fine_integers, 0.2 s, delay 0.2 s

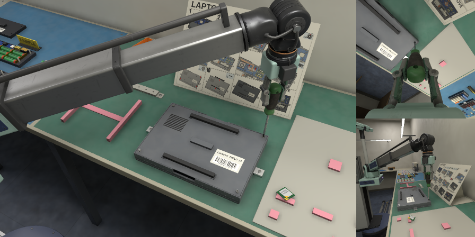R 594 -742 202, 0 -1 -100, 70 -71 1, 31. Base. Camera -59 -847 820, 58 35 -74, 46 -88 -6
59439,-74192,20194,28990,11932,-17,3088,0,0,0

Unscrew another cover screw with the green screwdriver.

59747,-73960,19999,17391,26184,-51,2169,3,-20,-1
